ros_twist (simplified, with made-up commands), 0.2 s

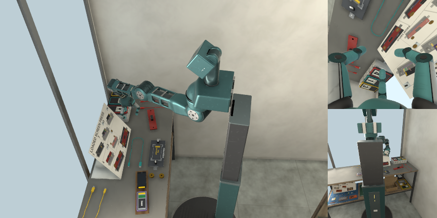R 569 -233 245, 3 4 -100, 97 24 4, 72, tips 0 -52 152, 35 20 148, -35 20 148. Base. Camera -71 1085 1646, 21 -69 -69, -97 -24 -5

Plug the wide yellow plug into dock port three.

twist: {linear: {x: 0.169, y: 0.220, z: 0.041}, angular: {x: 0.21, y: -0.27, z: 1.17}}
gripper: {position: 0.053}
thumb: {thumb_x: 0.000, thumb_y: 0.046, thumb_z: -0.028}
index: {index_x: -0.036, index_y: -0.021, index_z: -0.032}
middle: {middle_x: 0.036, middle_y: -0.021, middle_z: -0.032}
cmd_vel: {linear: {x: 0.000, y: 0.000}, angular: {z: 0.00}}
